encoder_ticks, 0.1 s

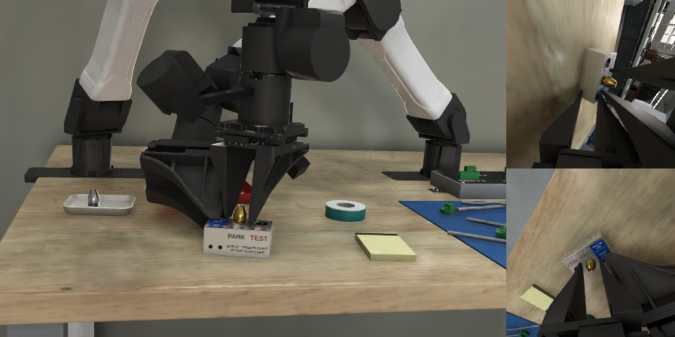R joints 30 29 85 65 91 -112, 442 -128 44, 2 -1 -100, -61 -79 0, 26. L joints 66 50 80 6 131 -58, 418 -151 25, 82 -22 -53, 51 -16 85, 25. Camera 1105 -252 226, -96 20 -20, 19 98 5
2391,2382,3018,2786,3082,769,26,2795,2612,2956,2112,3539,1388,25

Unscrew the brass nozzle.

2392,2400,2977,2803,3082,877,26,2795,2612,2956,2112,3539,1388,24
